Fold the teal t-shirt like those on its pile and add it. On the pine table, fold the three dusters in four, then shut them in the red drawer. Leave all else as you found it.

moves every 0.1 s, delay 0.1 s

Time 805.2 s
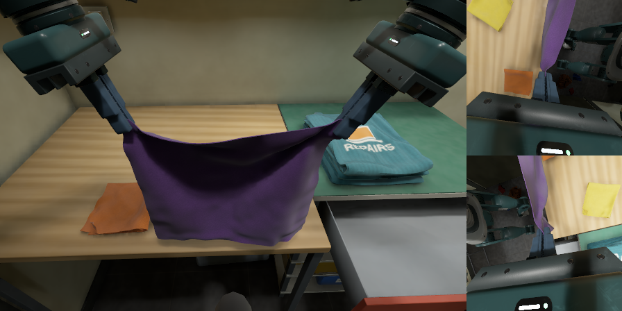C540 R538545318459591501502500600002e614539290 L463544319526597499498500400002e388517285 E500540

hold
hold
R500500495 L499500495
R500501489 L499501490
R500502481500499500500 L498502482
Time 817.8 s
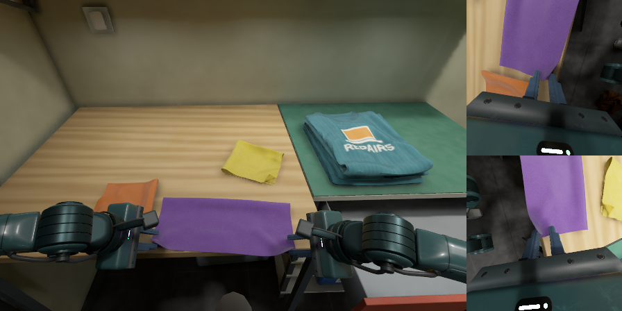C540 R535619318460581542500454589020e624570263 L456620321526587541500543410019e375550272 E500540

R500500494 L500500494495500500500
R501500492 L500500491494500500500
R501500489499500499500 L500500489494500500500
R501500487 L500500488494500500500
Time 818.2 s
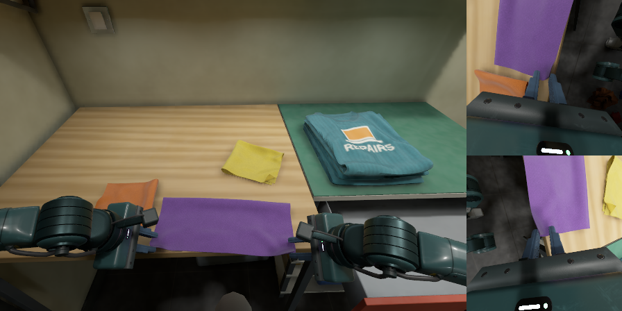C540 R535619315461582542500455589020e624570263 L456620318526590535500536407019e375549272 E500540

R501501487500501499500 L500500488495500500500
R501501490500501499500 L500500491496500500500
R500500494 L500500494
L500500497499500500500
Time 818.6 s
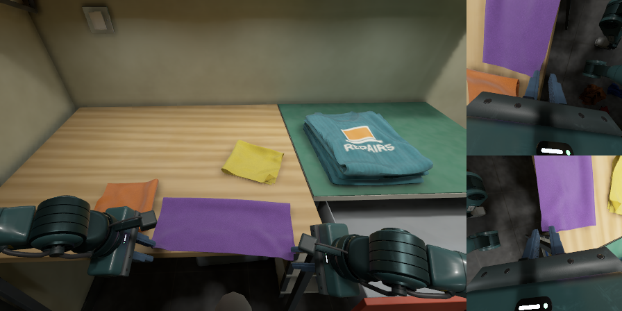C540 R535619310462583542501455589020e625570261 L456619313526593528500529404019e375548271 E500540

R500500499 L500501499
hold
hold
R500501501500500499504 L501494502499499499500
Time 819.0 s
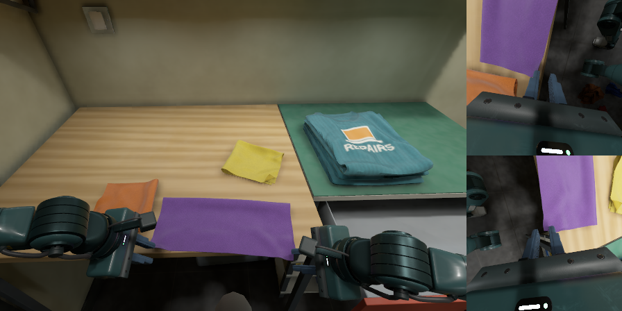C540 R535619309462583542501455589020e625570260 L456620312526593527500528404019e374548271 E500540

R500502502500500498516 L503488504498497499504
R501504503501501497500 L507479508496493499500
R501505503502501497511 L511473511495490499506e509489518
R501504503502501497500 L514476513494488499500e513490523
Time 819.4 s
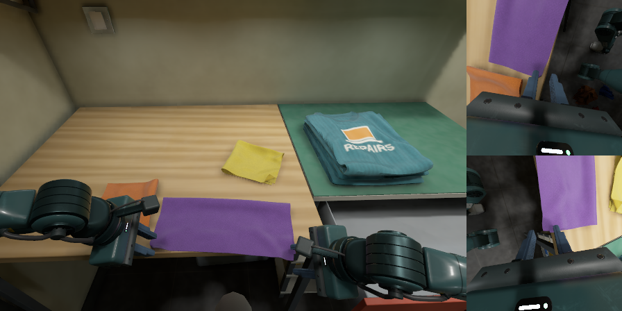C540 R535620310465584543500454589041e624571261 L458613315525594525508524403025e375547273 E500540

R501503504501502497503e497502506 L517483514494486499500e517493527
R500502504501501498500 L521488514494485499500
R499502504501501498503 L525490514494485499503
R499502503501501498500 L529491514494485500500
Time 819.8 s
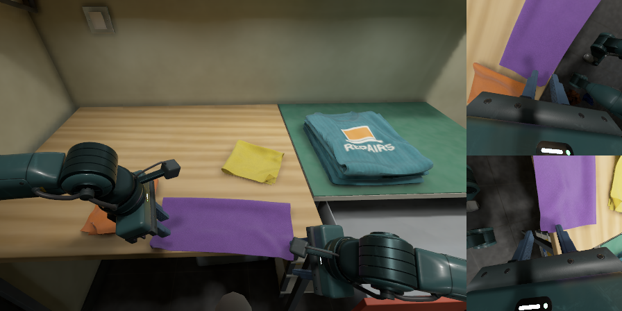C540 R536622312469584545500453588049e623572263 L466605321521595521529514405028e383543285 E500540

R499501503502501498503 L531492515494484500500
R500501503 L533493515494484499500
R500501503501501499503 L534494514495485499503
R499500504501501498500 L534495513495485500500e537495525
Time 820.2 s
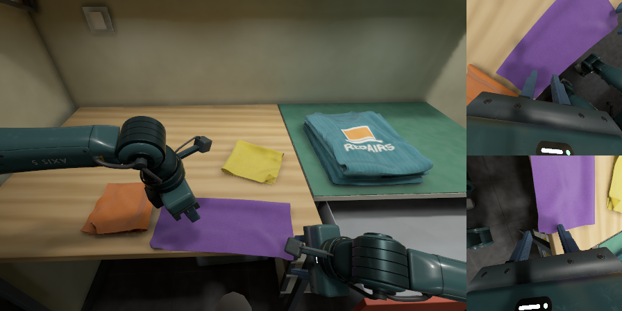C540 R535622313472584547500451587055e621574265 L480602328517597517551506414031e397542298 E500540

R499501504501501498503 L535496513494484500500
R499501503501501498500 L534497513494484499500
R500501503501501498500 L533498512495485499503
R500501503 L532500511497485500500
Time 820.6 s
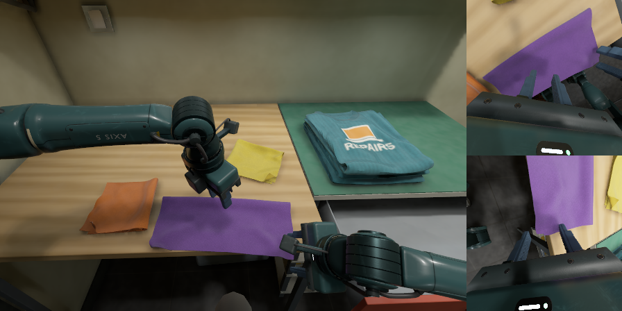C540 R535622315476584549500450586058e620576267 L495599334514598512571499429034e413541308 E500540

R500502503501501499500 L531502512499485500500
R499502502501501498500 L531504512501485500500
R499502502 L531507511501485500503
R500502503501501499500 L531509510500485500500
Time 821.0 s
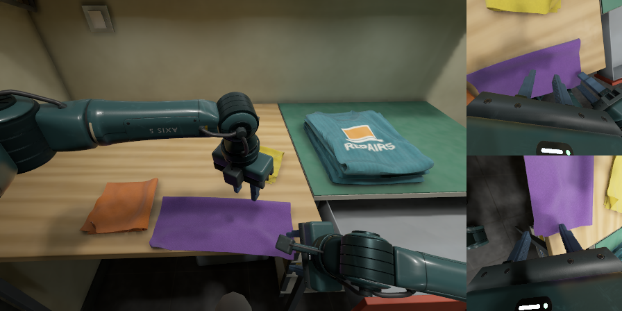C540 R535623316478584550500449586058e618577268 L510601339510599513585498448037e430541313 E500540

R500502503501501499500 L532511510500485500500
R500503502500501498500 L532513510501485501500
R500502503 L531515509501485501500
R500502503501501499500 L532516509501484500500
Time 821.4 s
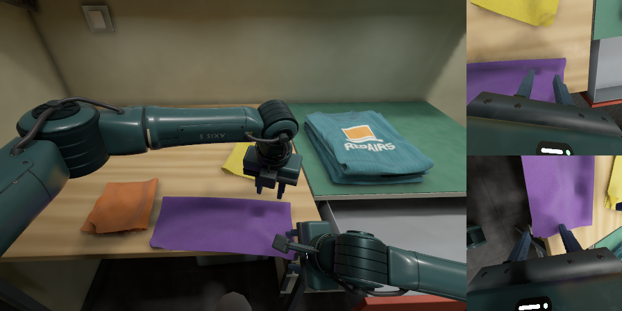C540 R535624317481584551500448586058e617578269 L524606343506599516595499469037e447544314 E500540

R500502502501501499500 L530517508501485500503
R500502501 L523513505501490500500
R500501501500500499500 L513508503500494500500
L506504502
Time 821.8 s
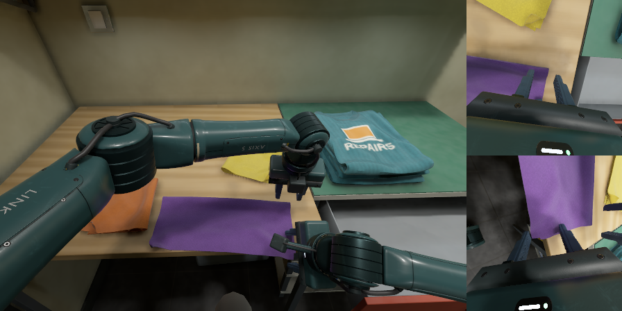C540 R535624318482584552500447585058e616579269 L535612346502599517599500488040e464548311 E500540

hold
L500500500501500500500
hold
hold
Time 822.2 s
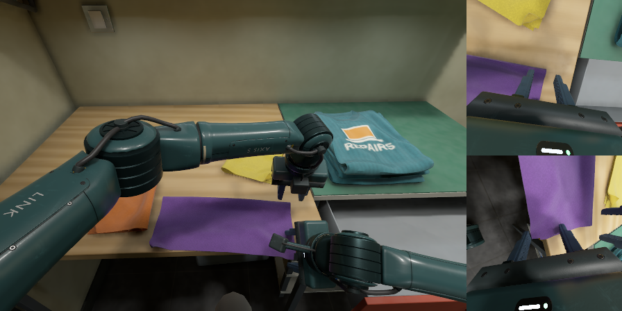C540 R535624318483584552500447585058e616579270 L536613346502598517599500490040e466549310 E500540

hold
R500501500500500500503 L500501500
R499502500500500500506 L499503499
R498502501 L497505498500499502500
R498502502500500500504 L496507498500498503500
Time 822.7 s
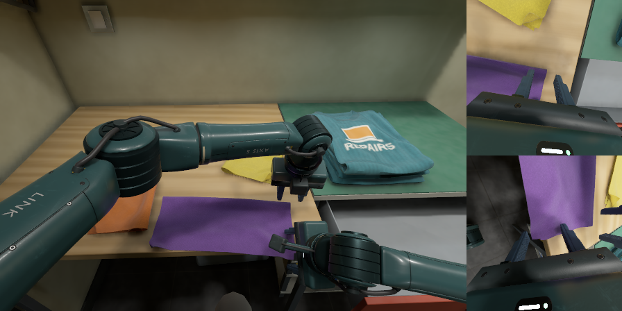C540 R535625318483584552500447585064e616580270 L536614346501598517599500490040e466549310 E500540

R498501502 L497509498500498502500
R498501503 L498510499500498502500
R499500507 L499510499
R500500509500501500496 L499509500
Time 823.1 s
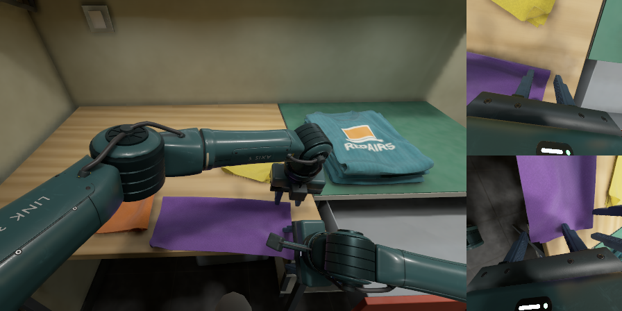C540 R534626320483584552500447585068e615580270 L535618345497598517600504493040e467551310 E500540

R500500506 L499507500
R500499503500500500493 L500505500
R500498501 L500504500
R500498500500500500493 L500503500
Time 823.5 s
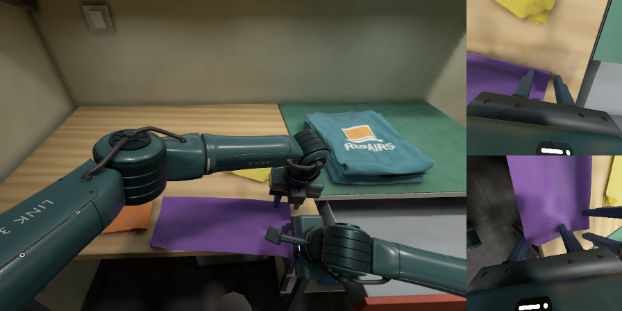C540 R534625322483584552500447585059e614580272 L534621345497598518600504493040e467552309 E500540

R500497500 L500503500
R500497499500500500496
R501496500 L500504499
R500496500500500500495
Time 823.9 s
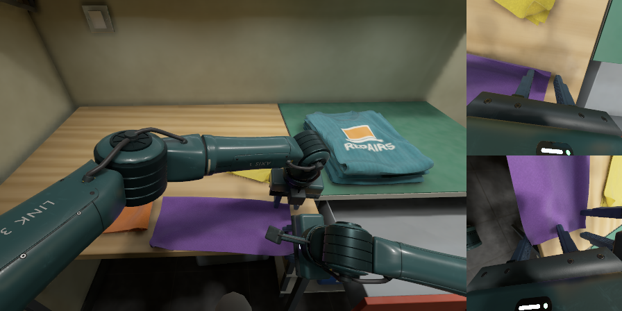C540 R534624322483584552500447585049e614580272 L534621346497598518600504493040e468552309 E500540

R500497499 L500505499
R500497499500500501495
R500497499 L500505499
R500497499500500500495 L501506499
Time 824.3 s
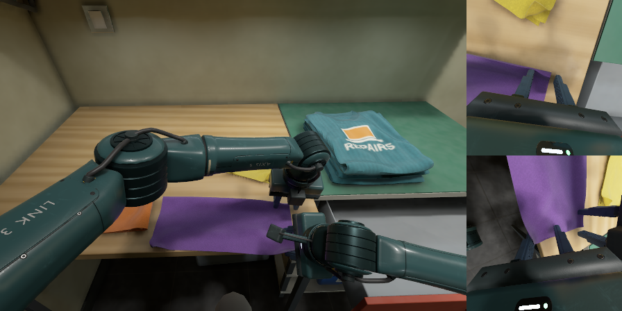C540 R534622322483583552501447585039e615579272 L534621346497598519600505493040e468553309 E500540

R500497499
R500496500 L501505499
R500497499 L500501500
R500498499
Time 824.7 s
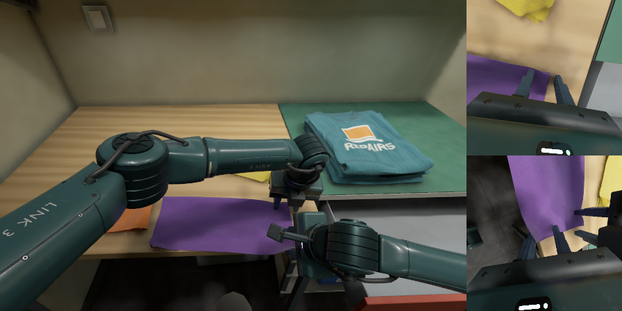C540 R534621321483584552500447585034e615579272 L534622345497598518600504493040e468553309 E500540

hold
hold
hold
R500501500500500500497 L500502500500500500497
hold
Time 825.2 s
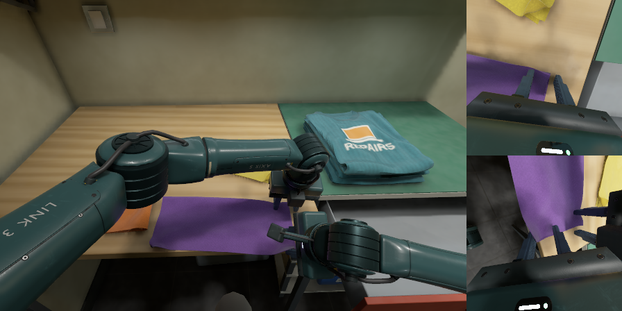C540 R534621321483584552500447585033e615579272 L534622345497598518600504493040e468553309 E500540

R500501499500499500496 L499502500500500500495
R500501498499499500493 L499502500500500499492
L499502500
R500500500500500500496 L499502500499500500494
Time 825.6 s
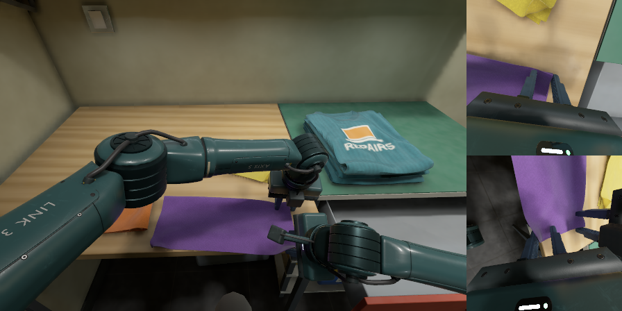C540 R534621320482584551500448585024e615579272 L534622346497598518600504493030e467553309 E500540

R500501499
R500500500501500500495 L499502500500500499495
R500501499
R500500500501500500496 L498502500500500500494
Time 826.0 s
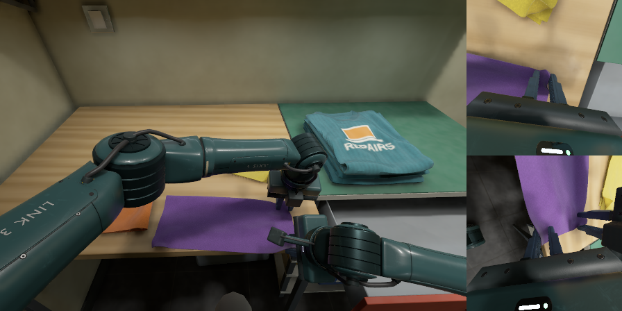C540 R534621319482584551500448585016e615579272 L533622346497598518600504493020e467553310 E500540

R500500499
R500500500500500500496 L498502500499500500495
R500501499
R500500500501500500497 L498503500500500500496
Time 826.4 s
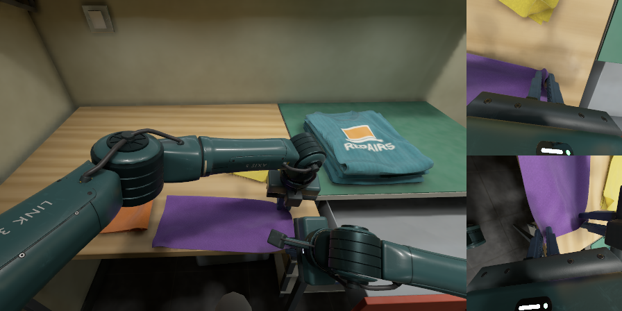C540 R534622318482584551500448585009e615579271 L533622346497598517600504493012e466553310 E500540

L497503500
R500502499 L497503501500499500495
R500503497
L499503501500500500500
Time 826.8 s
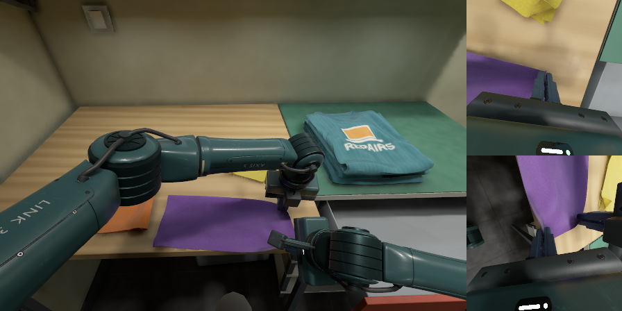C540 R534621318482583553500446584004e615579271 L532622345497598518600504493004e465553310 E500540

hold
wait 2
R500504497
L498503501
hold
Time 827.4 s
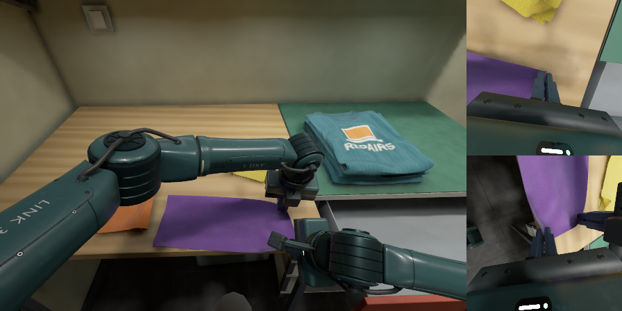C540 R534621318482583553500446584004e615579271 L532622345497598518600504493004e465553310 E500540

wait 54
R500503497 L499502501
R500502498 L499501501
R500499498 L499498501
R500495498498498499500 L498494502500500499500
R497489499499493496500 L495488503499500498500
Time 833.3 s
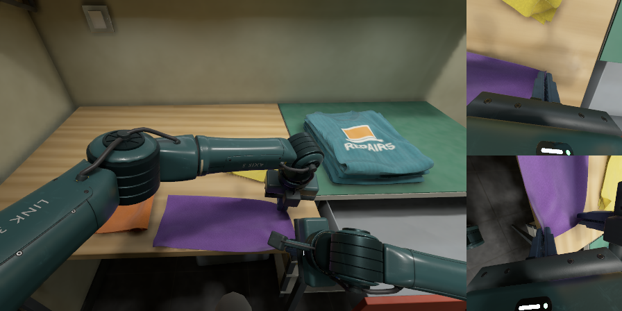C540 R534621318482583553500446584004e615579271 L532622345497598517600504493003e465553310 E500540

R495483501501488492500 L493483502498500496500
R492480501502486491500 L490480502498500495500
R489479501502486492500 L488480503498500495500
R488480502502486492500 L487482503498500496500
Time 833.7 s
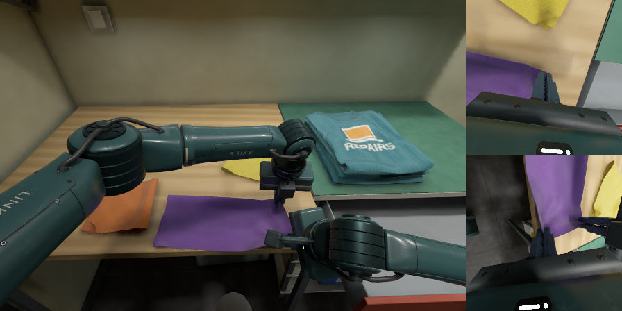C540 R532614318483584551481446582003e614576276 L529615346503599515600498493003e458550312 E500540

R487482502502486491500 L487484502498500497500
R485483501503486491500 L486485502499500497500
R484484501503485491500 L485485502499500496500
R483485501503485491500 L484486502498500496500
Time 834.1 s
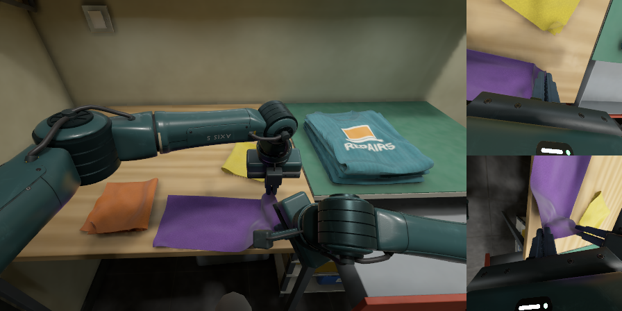C540 R526606319483585550457447574003e608573285 L523607347508599513599493493003e449547314 E500540

R482486501503486492500 L484487502498500497500
R481487501503486492500 L483489502499500497500
R482489501503486491500 L483490502499500497500
R483492501503486491500 L484492502499500497500
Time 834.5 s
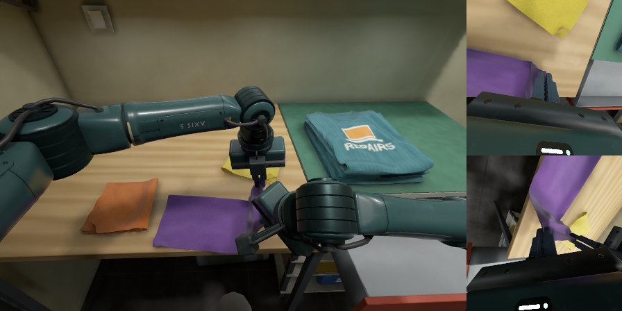C540 R518599320483584551435451559003e599570294 L516602347514599510599487493003e439545314 E500540

R483493501503486491500 L485494502499500497500
R483494500502485491500 L485495502499501497500
R484495500502485491500 L485496502500501497500
R484495500503486491500 L485496502500500497500
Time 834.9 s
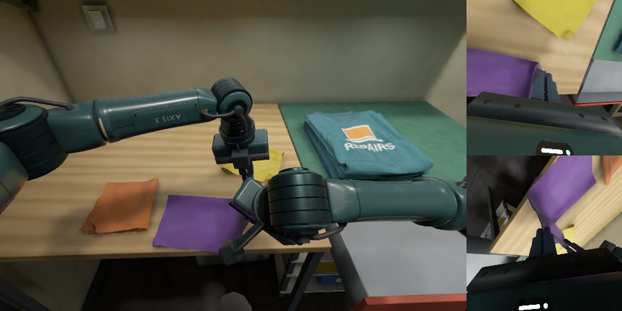C540 R510596320483585550418460541003e591565301 L509598348519598508598482492003e430545313 E500540

R484495500503486490500 L485496502499500497500
R484496500503486490500 L485496502499501497500
R484497501503486491500 L485497502500501497500
R484497501503485491500 L485498502500500497500
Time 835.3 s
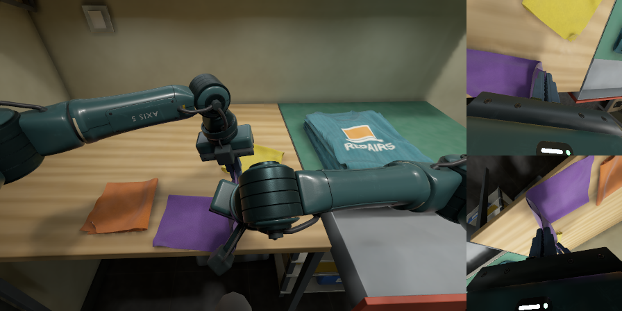C540 R503594321485585551406472519003e583560307 L502597349523597507597477492003e423545311 E500540

R484497500503485490500 L485498502499500497500
R484498500503486491500 L486498502
R484500500503486491500 L486499502500500498500
R485501500502485491500 L486501502500500497500
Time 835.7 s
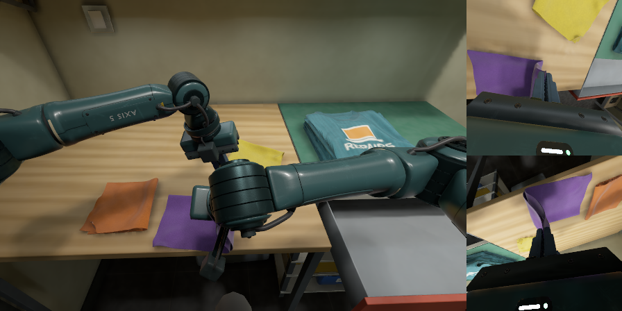C540 R496593321486584552401486496003e575555310 L496596349527596506596473492003e416546309 E500540

R484502500502485491500 L485502502499500497500
R484503501502485491500 L485504502499501498500
R484504500502485491500 L486504502500500498500
R484505500502486491500 L486505502500500498500
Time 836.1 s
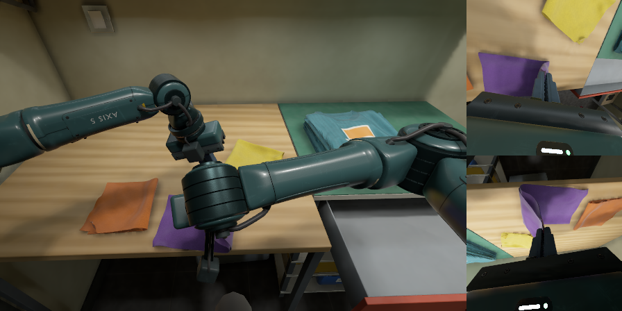C540 R488594322486584552404501473004e568551312 L489596350531595505595469491003e410548306 E500540

R484506500502485491500 L486507502500500497500
R484508500502485491500 L486508502499500497500
R484509500502485491500 L487509502499500498500
R485509500502485491500 L487510503500500498500
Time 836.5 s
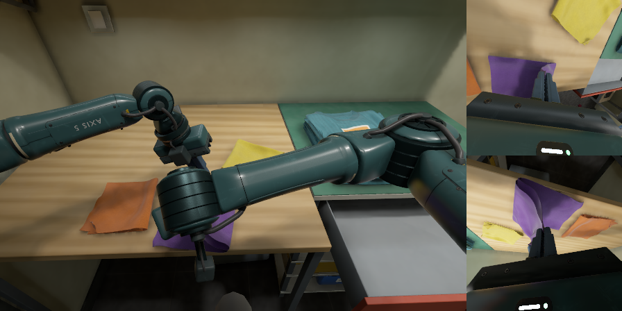C540 R481597322486584552413515453004e560548313 L483599350535594504594466492003e404550303 E500540

R485509500502486492500 L487510503500500498500
R488508499501490494500 L490507502500500498500
R493505498501493497500 L494505502
R497502498500496499500
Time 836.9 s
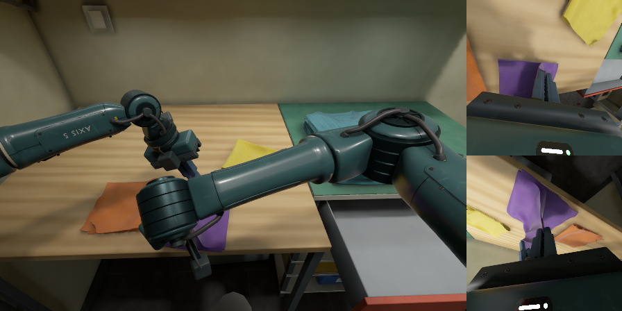C540 R475601323487584552427527438004e554546313 L477603351538593503592463491003e401552300 E500540

hold
hold
hold
R497501498500499500500 L499501501
R495503498500497499500 L497502501500500499500
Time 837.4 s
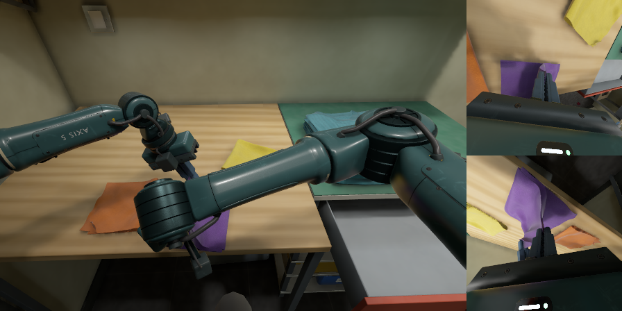C540 R475601323486584552429529436004e553546313 L477604351538593503592463492003e400553300 E500540

R491505498500494498500 L494504501e496498497
R488508498500491496500 L492506501500500498500
R487510498500490496500 L491508501
R487510498500490496500 L491509501500500498500
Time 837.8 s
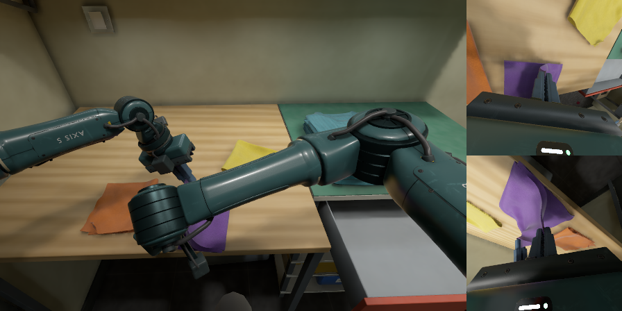C540 R471604323486584552436533430004e550546313 L474606351539592502592461491003e398553298 E500540

R488509498501490496500 L491509502
R488509498501490496500 L491509502501500498500
R488510498500490496500 L492509502500500498500
R488510497500490496500 L492509502500500498500
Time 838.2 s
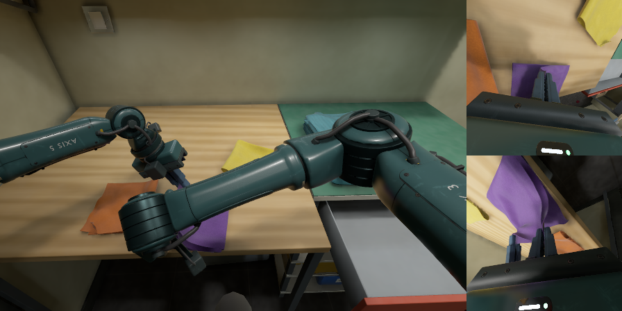C540 R466609323484584552450538423004e545547312 L470610351542591502591459491003e395555296 E500540

R489510497500490496500 L492509502
R489511497501490496500e493505498 L493509501500500498500
R489511497501488496500e493504498 L493509502500500498500
R490511498501487495500e493503498 L493510502501500498500
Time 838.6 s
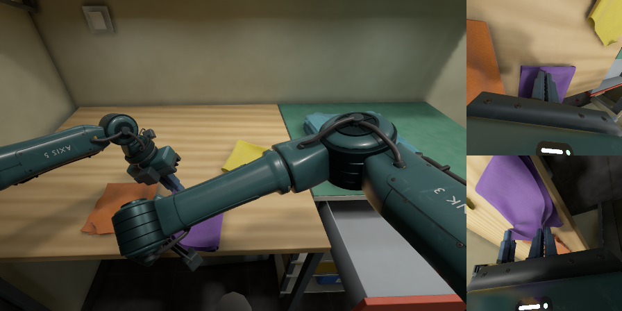C540 R462613323483584551464543417004e541548311 L466614351544590500590456491003e394557294 E500540

R490510498500487495500 L494511502501500498500
R490510497500487496500 L494510503501499498500
R493508497500490497500 L496508503501499498500
R495505496500494498500 L498505502
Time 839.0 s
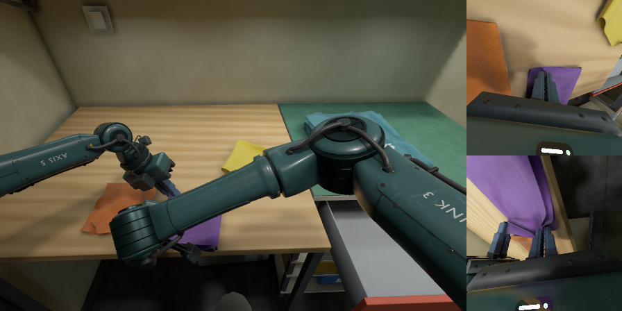C540 R458618324480585550484547413004e538548310 L463619351546589500588454491003e392559292 E500540

L500503502500500499500
R498501497499498501500
hold
hold
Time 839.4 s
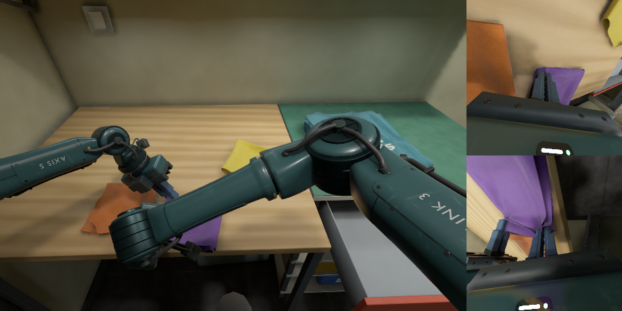C540 R457619324480585549489548413004e537548310 L462620351547588500588453491003e392560291 E500540

R499500496 L503499502
R499500495497500501505 L503499502501499500506
R499500495496499501500
R500500498497500500505 L502500501501500501507
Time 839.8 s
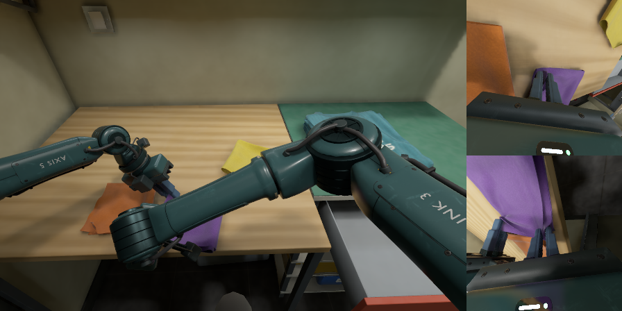C540 R457619322479586547490546412008e537548310 L462620351547588501588453491009e392560291 E500540

R500499499497500500500 L501499500501500502500
R500499499497500500505 L500498500500500503507
R501499500497500500500 L499499500500500503500
R501499500497500500500 L499499500500500503500
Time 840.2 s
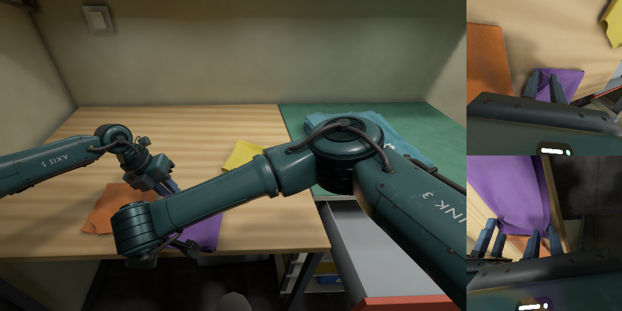C540 R457619322479587544490542410018e538548310 L462619351544590502589456491022e393559292 E500540

R500499498496500500500 L498499500501500505500
R499499495494500500500 L496499500501500506500
R500499492493500500500 L494499500500500507500
R500500490493500500500 L492499501501500508500
